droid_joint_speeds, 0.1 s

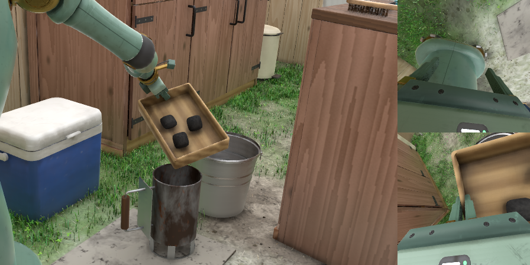R joints 57 53 -35 61 28 -53 -63, 679 -641 462, 48 -56 -68, -88 -29 -38, 8. L joints 95 -6 -115 117 93 -90 155, 266 -49 482, -21 0 -98, 0 -100 0, 110. Torso joints 8. Camera -967 -278 1022, 89 -27 -38, -26 -96 8

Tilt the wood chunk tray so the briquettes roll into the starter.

[-0.37, 0.16, 0.30, 0.50, -0.91, 0.20, 0.88, 1.00, 0.00, 0.00, 0.00, 0.00, 0.00, 0.00, 0.00, 0.00, 0.000]
